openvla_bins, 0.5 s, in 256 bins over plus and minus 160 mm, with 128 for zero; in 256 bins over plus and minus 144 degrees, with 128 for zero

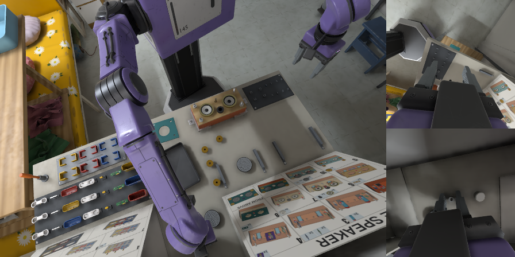R 30 350 579, 21 61 77, -93 36 -3, 26. L 371 -204 622, 11 36 93, 58 74 -35, 63. Base. Camera 685, -11 -36 -93

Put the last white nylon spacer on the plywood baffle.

128 128 128 128 128 128 0 128 128 128 128 128 128 171 128 128 128
